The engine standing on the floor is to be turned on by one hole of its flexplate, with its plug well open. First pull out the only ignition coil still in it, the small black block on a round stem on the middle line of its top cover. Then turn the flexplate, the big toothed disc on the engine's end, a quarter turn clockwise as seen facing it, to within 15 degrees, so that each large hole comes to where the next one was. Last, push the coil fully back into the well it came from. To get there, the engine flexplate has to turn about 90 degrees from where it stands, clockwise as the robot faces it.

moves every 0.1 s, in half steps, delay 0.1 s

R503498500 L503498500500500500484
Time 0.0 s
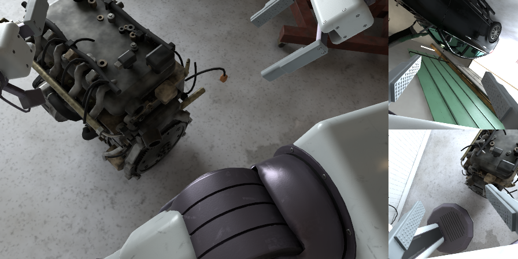C566 R539592328438578491495508600104e636500340 L444580338493512599402520491104e449611220

L510522510496494499500
L521560532486486499500
L532594547478480498500
R503500500 L535604553477478497500
L533598546478478496500e458440541
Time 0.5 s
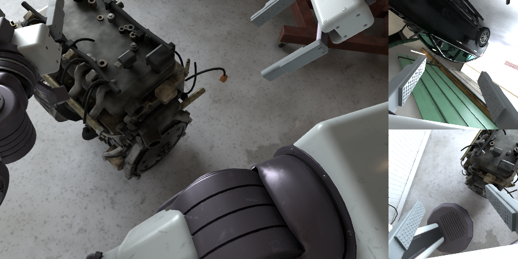C566 R540592328438578491496508600104e636500340 L448595346483523596404520478088e445607224

L527580536480482497500e453428544
L524570528484484498500e464444556
L522564527484486498500e469476572
L520564526485486496500e482500585
L519560528486486499500e488512594
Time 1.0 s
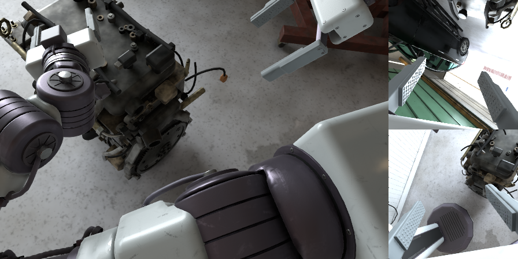C566 R539592328438578491496507600104e636500340 L453612354470537588409518462088e437597239

L522562527486488499500e496518603
L518548522488490499500
L515534514491492498500
R502498497 L511524509493494499500
L511522509493496499500
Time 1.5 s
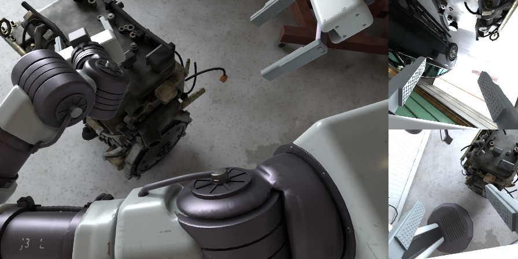C566 R539592328438578491496508600104e636500340 L457623359464544582413515453088e436600259

L510522510493496499500
L510524510494496498500e503488558
L510520510496494499500e499474563
L514522511494496498500e500450566
L514520511493496499500e498426574
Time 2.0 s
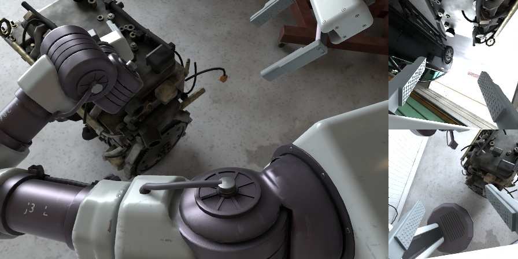C566 R539592328438578491496508600104e636500340 L459629361461548579415514450088e437595273

R504500498 L513524510493496499500e504408579
L511526509493494499500e512398593
L508528509493492499500e525400598
Re500502503 L507526508493492499500e535408595
L505526506492492501500e541426588
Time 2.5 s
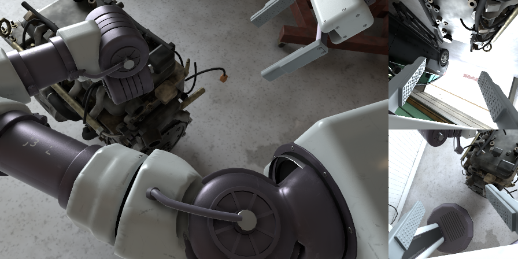C566 R539592328438578491496507600104e635499340 L461635364458551575417512445088e440573294

Re503506500 L507526508490494500500e544444580
L508522509493494499500e542460570
L511530509491494498500e541478562
L516542518488488499500e563482579
L528572529481482498500e591492604
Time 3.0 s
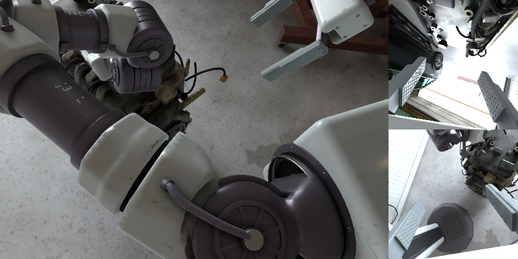C566 R540592328438578491496508600104e636500340 L462642367454556569421509440088e451564310

L535594540477478497500e602512607
L538604545474476498500e595542589
L531578532481482498500e564546555
L519542515
L506506499497498498500
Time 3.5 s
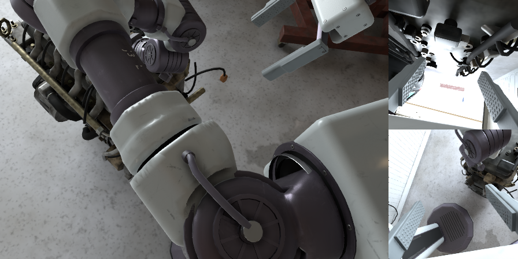C566 R540592328438578491496508600104e636499340 L469661376446566552431500428088e470570329

hold
hold
L495528509
L491556521
L488574526e495566491
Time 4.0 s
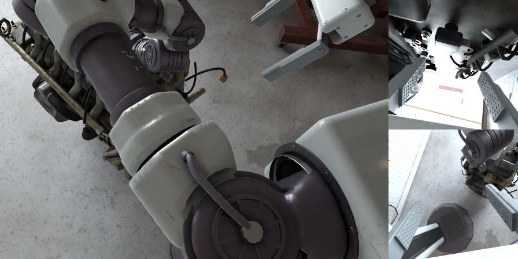C566 R540592328438578491496508600104e635499340 L468666378446567551431500428088e469573328

L488568526502500501500e487572485
L486554517e483564479
L487540513e489548481
L489532511
L490528510
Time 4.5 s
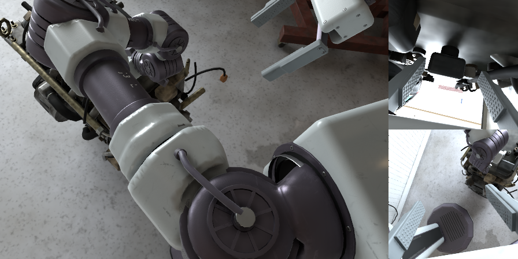C566 R540592328438578491496508600104e636500340 L465679383446567551431500427088e467586325

L492520504e498516493
Le495510494
hold
hold
hold
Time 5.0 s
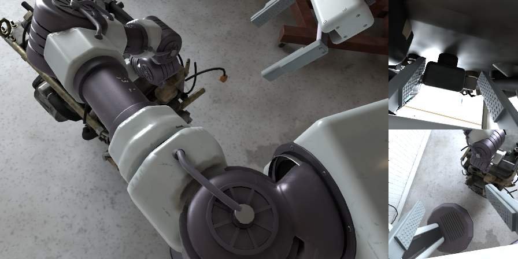C566 R540592328438578491496508600104e636500340 L464682383446567551431500428088e466588324

hold
hold
L502496497
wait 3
L501498498500500500460
L501498498500500500460
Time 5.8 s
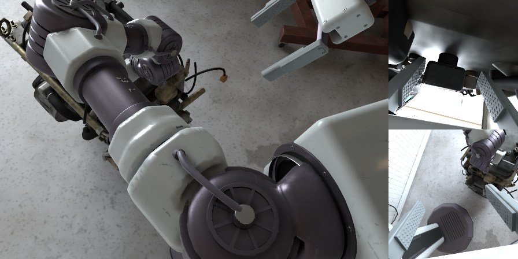C566 R540592328438578491496508600104e636500340 L464682383446567551431500428088e466588324

L501498498500500500460
L501498498500500500460
L501498498500500500460
L502498497500500500460
L501498498500500500490
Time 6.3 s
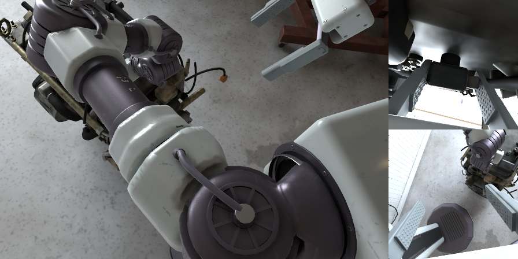C566 R540592328438578491496508600104e636500340 L464682383446567551431500428067e466588324

L501498498500500500490
L501498498500500500490
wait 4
L501492498
L501486498
L500480500
L501476498
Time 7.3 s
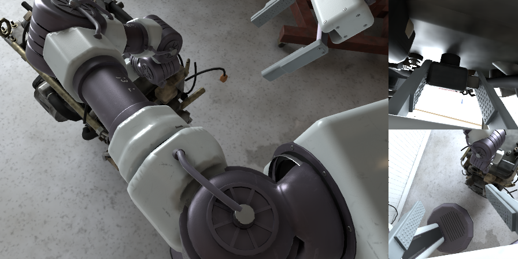C566 R540592328438578491496508600104e636500340 L464681383446567551431500428067e465587324

L501462498
L501452498
L500462500
hold
hold
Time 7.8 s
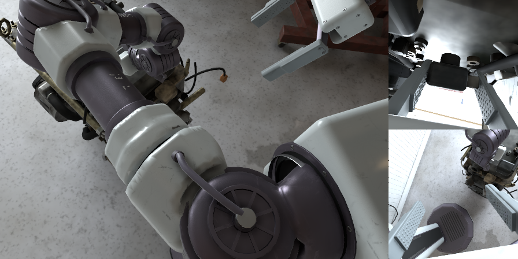C566 R540592328438578491495508600104e636500340 L464673383446567551431500428067e464583323

L501498498
hold
L491496508
L474496530
L456496550
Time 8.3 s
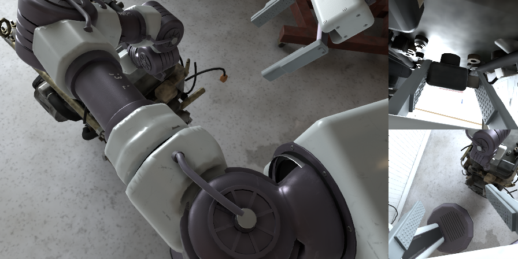C566 R540592328438578491496508600104e636500340 L462673386446567551431500427067e464582323

L451498556
L456504550
L469516537
L483528522
L494536508e507538498
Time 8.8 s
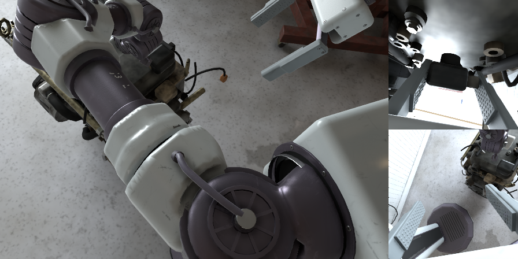C566 R540592328438578491496508600104e636500340 L453676396446567551431500427067e464583323

L500532500
L501524496
L501512498
L502506497
hold
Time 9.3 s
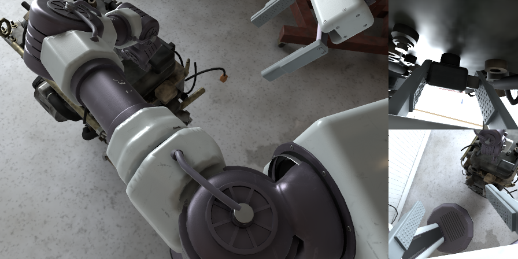C566 R540592328438578491496508600104e636500340 L453682397446567551431500428067e465588323

hold
L501500498500500500513
hold
hold
hold
hold
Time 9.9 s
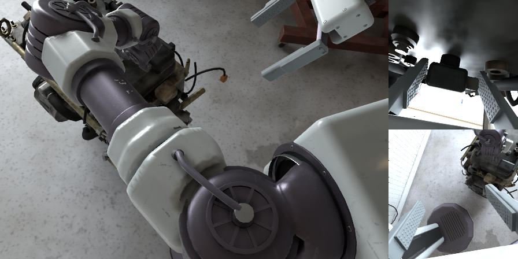C566 R540592328438578491496508600104e636500340 L453682397446567551431500428080e465589323

hold
R501498498500500500460 L505478494
R501498498500500500460 L511460489
R501498498500500500460 L515444487
R502500497500500500460 L520448480
R501500498500500500460 L531444471
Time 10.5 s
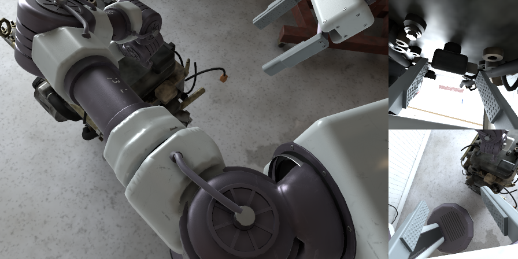C566 R540592328438578491495508600079e636500340 L455674394446567551431500428080e462584321

R501500498500500500460 L546440457500500500460
R501498498502500501466 L558436449500500500460e508476509
L564438444500500500460e523464526
L567440443500498500462e550440546
L571440441e578414563
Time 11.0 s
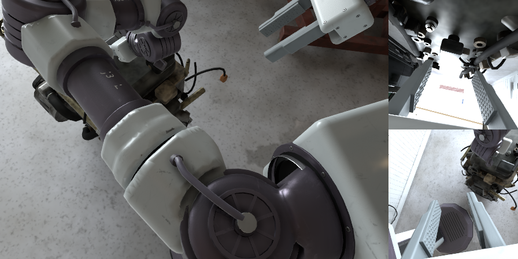C566 R540592328438578491495507600036e636500340 L468660383447567552430501428057e464575324

L567440440499498502500e601390566
L560442443e613388557
L536458457498498503500e580422534
Le542466515
hold
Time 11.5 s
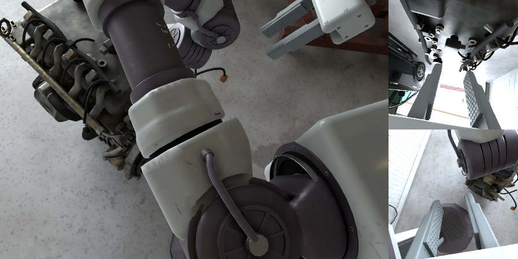C566 R540592328438578491495507600036e636500340 L480649372446566552431500428036e483556335

hold
hold
L502498497
hold
L505502496500500497500
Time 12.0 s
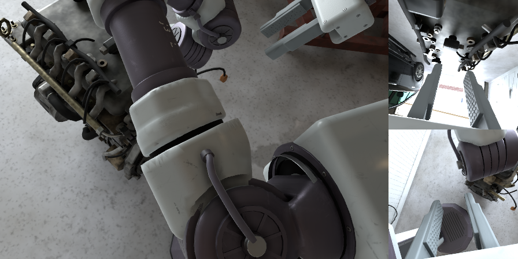C566 R540592328438578491495507600036e636500340 L479649372446567551431500427036e484555335

L509510495499498494500
L517522491499496489500
L531532486498496483500e488528499
L542544482497494478500e478540496
L551554476496492472500e471552492
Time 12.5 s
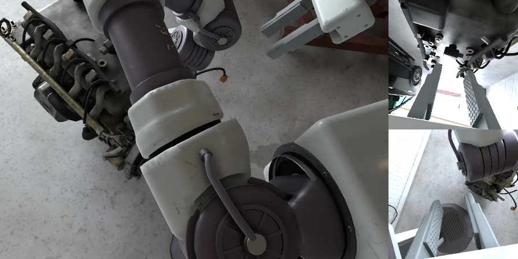C566 R540592328438578492495507600036e636500340 L485655370452573549433506426036e481560335

L562560472496488466500e469554488
L572564470495486461500e466562489
L581566467493484457500e462570481
L587564466493480454500e458580475
L593560466494476449500e459586468
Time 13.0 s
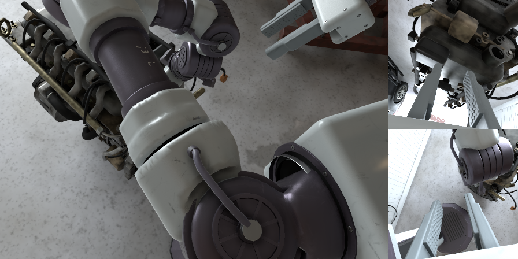C566 R540592328438578492495507600036e636500340 L502671364472587540448521417036e474575331

L594554467495472445500e454588459
L589546470496468444500e454590449
L582538475494462442500e451594439
L572528482494458442500e454596429
L557520489496454444500e454598416
